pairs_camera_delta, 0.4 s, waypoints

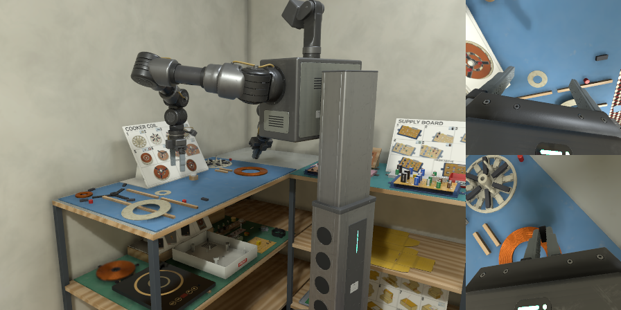R 121 4 1956, -24 71 66, 90 -9 43, 13. L -233 45 1558, 1 98 20, 45 18 -87, 110. Base. Camera 1312, -1 -98 -20

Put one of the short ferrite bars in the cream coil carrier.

R: position x=-1 y=+0 z=-1 rotation rx=+0.1 ry=+0.0 rz=-0.1 grip=-5 | L: position x=+0 y=+0 z=-1 rotation rx=+0.1 ry=+0.0 rz=+0.0 | base forward=+0 left=+0 turn_left=-7.8
